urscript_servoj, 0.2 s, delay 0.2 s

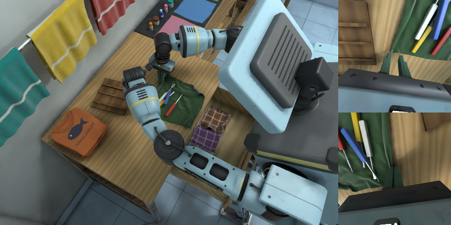R joints 111 14 -77 53 84 -87 -54, 660 -110 825, -1 16 -99, 100 2 0, 2. L joints 116 4 -82 46 81 -91 -49, 661 71 847, 0 0 -100, -100 -1 0, 20. Torso joints 349. Base. Camera 263 494 1811, 24 -41 -88, -87 -48 -2
servoj([1.9328, 0.2531, -1.3487, 0.9290, 1.4601, -1.5112, -0.9405]) # right
rq_move(251) # right
servoj([2.0181, 0.0771, -1.4335, 0.7944, 1.4087, -1.5924, -0.8549]) # left
rq_move(208) # left
set_torso([0.349])
set_base([0.000, 0.000, 0.0000])

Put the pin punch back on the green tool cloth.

servoj([1.9021, 0.2881, -1.2970, 0.9388, 1.5051, -1.4800, -0.9804]) # right
rq_move(247) # right
servoj([1.9884, 0.1848, -1.4150, 1.1561, 1.4010, -1.6333, -0.6408]) # left
